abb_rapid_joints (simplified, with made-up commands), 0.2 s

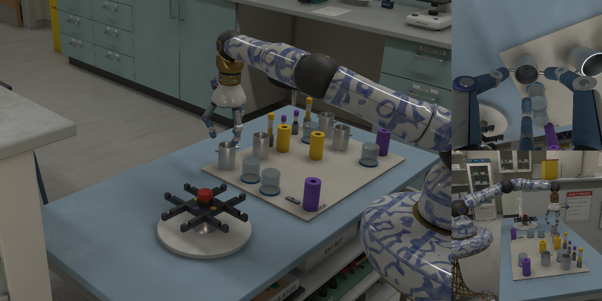R joints -31 69 -67 54 60 85 121, 670 62 111, 0 0 -100, -76 -65 0, 61, tips 0 -39 146, 34 19 146, -33 19 147. Torso joints 527. Base. Camera -310 1124 764, 61 -66 -44, -72 -69 3
MoveAbsJ [-30.6,69.2,-66.8,54.4,59.5,84.6,121.4], v10, fine, tool0;
g_MoveTo 61.1;
Set_thumb [0.0,-38.5,146.5];
Set_index [33.6,19.0,146.4];
Set_middle [-33.4,19.2,146.6];
Set_torso [527.2];
Set_base [0.0,0.0,0.0];

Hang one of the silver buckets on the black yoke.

MoveAbsJ [-30.2,69.4,-66.5,54.4,59.7,84.3,120.9], v30, fine, tool0;
g_MoveTo 61.2;
Set_thumb [0.0,-38.6,146.4];
Set_index [33.7,19.0,146.4];
Set_middle [-33.2,19.2,146.6];
Set_base [0.0,-0.1,0.0];
